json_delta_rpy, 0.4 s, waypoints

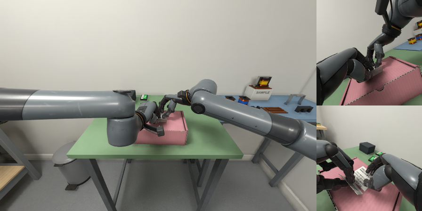R 606 -18 102, -5 48 -88, 91 39 16, 20, tips 18 31 122, 25 65 124, 6 68 123, -13 41 62. L 546 9 117, 50 -31 -81, -84 6 -54, 0, tips 16 -37 123, 24 -52 124, 6 -52 124, -14 -43 56. Base. Head 0 30. Camera 140 1 412, 87 1 -50, 1 -100 0

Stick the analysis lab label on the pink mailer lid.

{"right": {"position": {"x": -0.7, "y": -0.9, "z": -8.6}, "rotation": {"roll": -0.3, "pitch": 0.9, "yaw": -0.1}, "grip": 0.25, "thumb": {"thumb_x": -1.0, "thumb_y": -3.6, "thumb_z": 0.9}, "index": {"index_x": 0.0, "index_y": 1.6, "index_z": 0.5}, "middle": {"middle_x": 0.0, "middle_y": 0.0, "middle_z": 1.0}, "ring": {"ring_x": 0.0, "ring_y": 0.5, "ring_z": -2.5}}, "left": {"position": {"x": -8.0, "y": 0.3, "z": 2.6}, "grip": 0.14, "thumb": {"thumb_x": 0.3, "thumb_y": 8.1, "thumb_z": -0.7}, "index": {"index_x": 1.1, "index_y": -9.3, "index_z": -0.1}, "middle": {"middle_x": 0.0, "middle_y": -9.3, "middle_z": -0.1}, "ring": {"ring_x": 0.0, "ring_y": 1.0, "ring_z": 3.5}}}
